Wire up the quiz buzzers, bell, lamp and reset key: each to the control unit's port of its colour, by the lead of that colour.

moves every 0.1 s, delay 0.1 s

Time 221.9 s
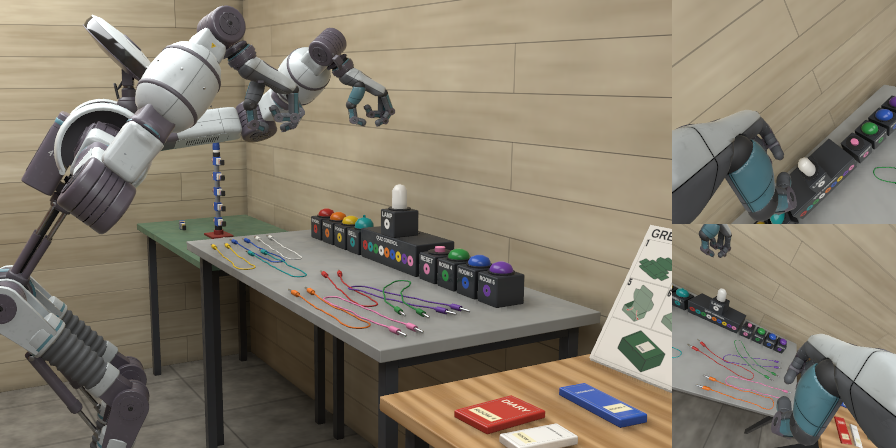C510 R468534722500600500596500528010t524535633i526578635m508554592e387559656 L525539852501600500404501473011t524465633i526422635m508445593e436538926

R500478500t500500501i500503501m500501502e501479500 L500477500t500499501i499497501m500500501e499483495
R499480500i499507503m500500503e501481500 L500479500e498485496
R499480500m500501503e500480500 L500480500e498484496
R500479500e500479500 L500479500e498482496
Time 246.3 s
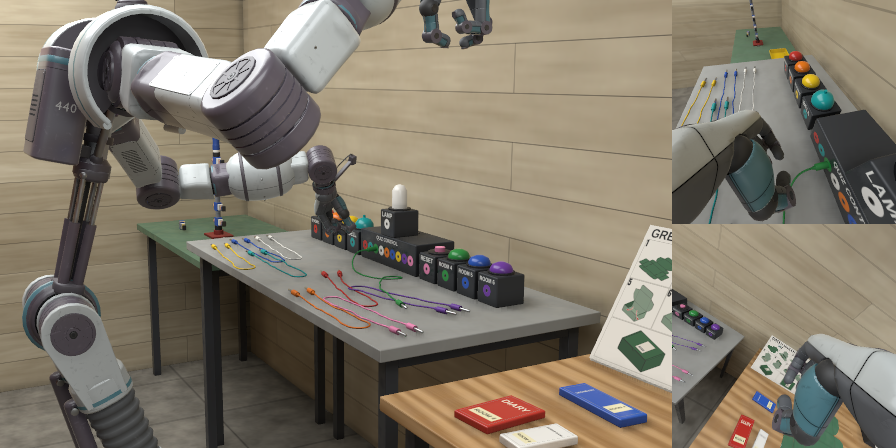C510 R551495601500600499588500547010t524537633i526580635m509554593e480516517 L509620855551586498546471416010t524464633i526420635m508446593e381575811

L510496467503519501500e491496503
L510496466503520500500e491495504
L510496466503520500500e492496503
L510497465503520500500e494498502
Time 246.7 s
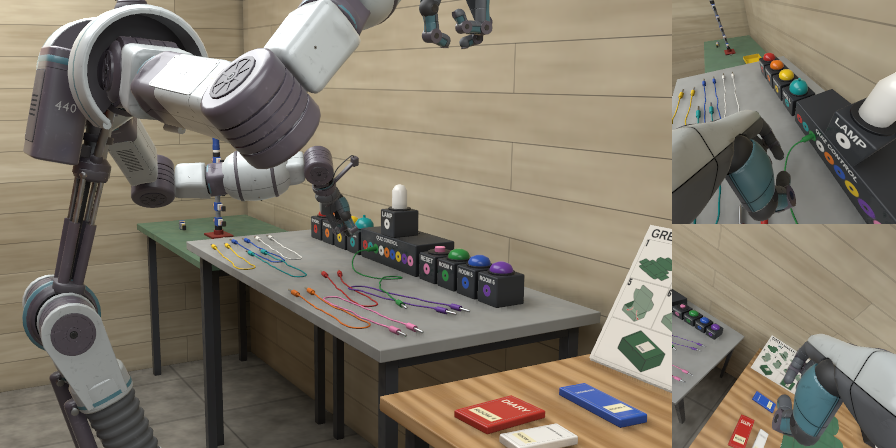C510 R551495601500600499588500547010t524537633i526580635m509554593e480515517 L512618842548587490525475407010t524464633i526420635m508446593e378574812

L511495465503520499500e495498502
L510496465502520499500e496498502
L510496466502519499500e497497502
L510496466503519499500e499497502
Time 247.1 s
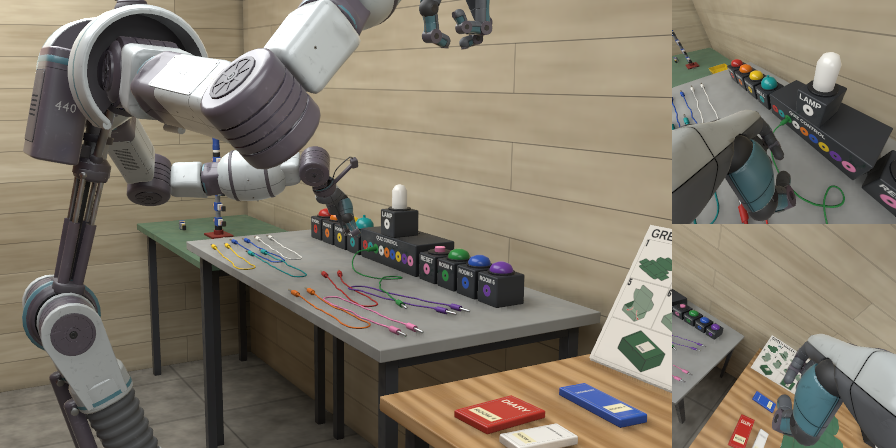C510 R551495601500600499588500547010t524537633i526580635m509554593e480516517 L517617825543588480495480402010t524464633i526420635m508446593e376573813

L510496466503520499500e499497502
L510497466502520499500e500498502
L511496466502520498500e501498502
L511497465502520498500e502498501
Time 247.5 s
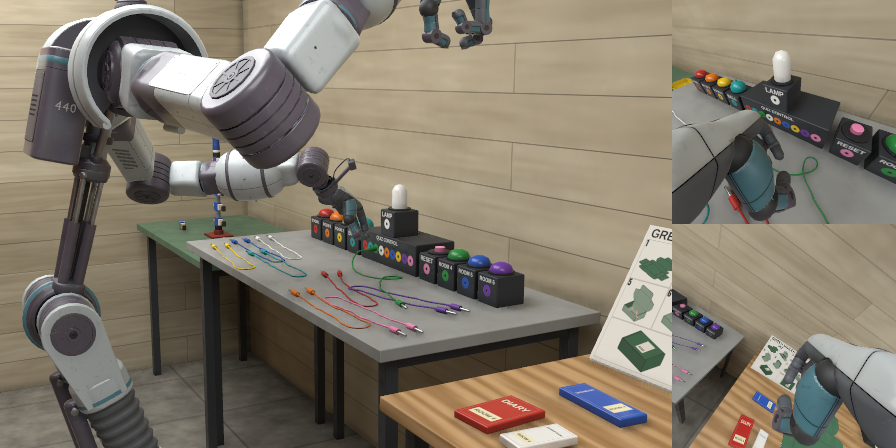C510 R551495601500600499588500547010t524537633i526580635m509554593e480516517 L520615813538589473470484406010t524464633i526420635m508446593e376572813

L510497465502520498500e503498501
L511497466502519497500e505498501
L510500466502519497500
L511500465502520497500
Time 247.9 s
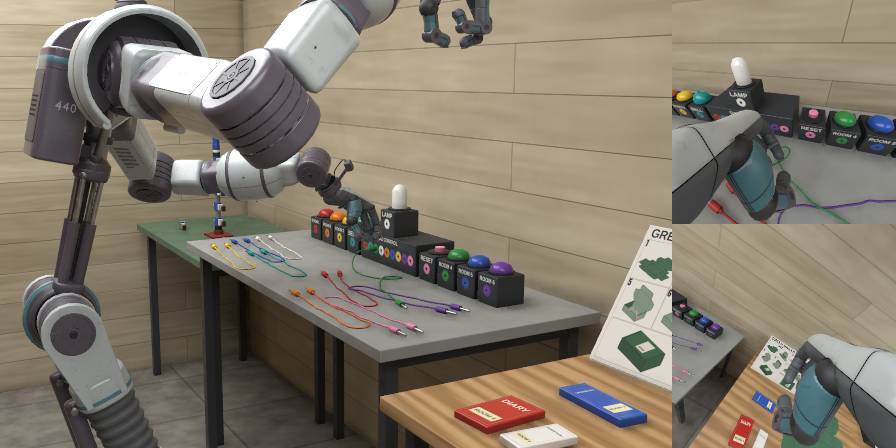C510 R551495601500600499588501547010t524537633i526580635m509554593e480516517 L525614796531589466442490419010t524464633i526420635m508446593e378572814

L511501465501520497500
L511504465501520497500
L510506466501519497500
L511508466501519497500
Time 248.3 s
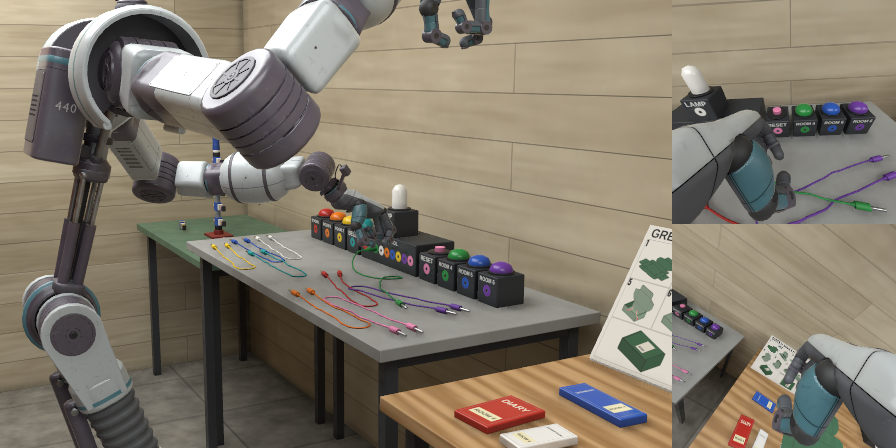C510 R551495601500600499588500547010t524537633i526580635m509554593e480516517 L529615783525589462423494436010t524464633i526420635m508446593e381572813

L511510467500519497500e514499498
L510510469500518497500
L508507475500514497500
L505506481500510498500
